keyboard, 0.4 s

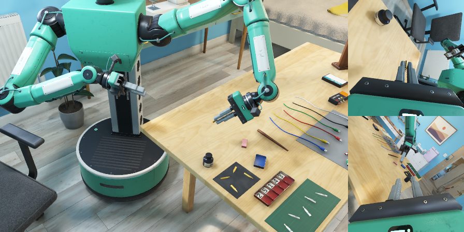R -108 620 961, 94 17 -28, -5 -79 -61, 26. L 184 695 893, -80 60 -3, -57 -74 36, 6. Camera 803, 1 61 79, 100 -2 0

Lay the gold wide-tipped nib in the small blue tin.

L> d50 f14 s24 k10 q5 l11
